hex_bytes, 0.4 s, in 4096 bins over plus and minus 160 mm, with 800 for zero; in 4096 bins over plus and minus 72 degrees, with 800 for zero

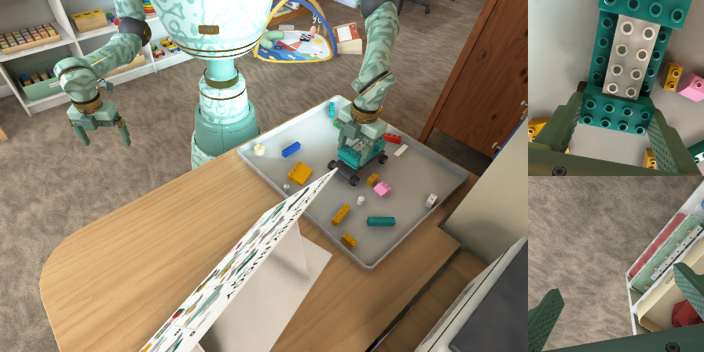R -451 621 694, 0 100 0, 100 0 -2, 110. L 239 575 604, -1 100 -1, 65 0 -76, 62. Base. Camera 1440, 1 74 67, 100 -1 0

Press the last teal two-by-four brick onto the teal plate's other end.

80080080080080080000080C7F07DA800800800887800800800
